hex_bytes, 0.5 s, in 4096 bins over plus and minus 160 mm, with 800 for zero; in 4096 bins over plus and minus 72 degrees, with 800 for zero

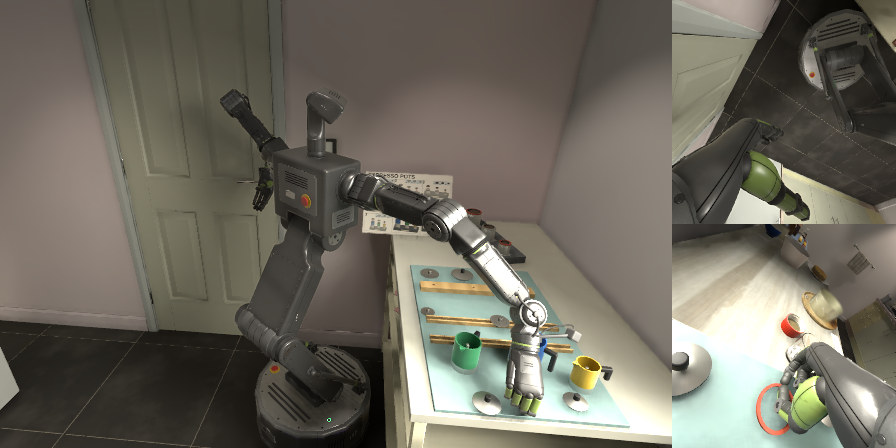R 457 774 654, 0 100 1, -25 1 -97, 0, tips 18 38 106, 19 52 108, 6 44 70, -10 40 62, -21 40 56. L -322 623 1586, -38 30 -88, 2 -94 -33, 96, tips 15 12 123, 21 -106 124, 4 -106 125, -13 -107 122, -28 -104 102. Base. Camera 785, 1 42 91, 100 -2 0

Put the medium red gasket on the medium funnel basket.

8098026FD800800800FFF8008008008008008008018017D180280A7E780280F7DC800800800800800800000800800800800800800800800800800800800800800800800800800
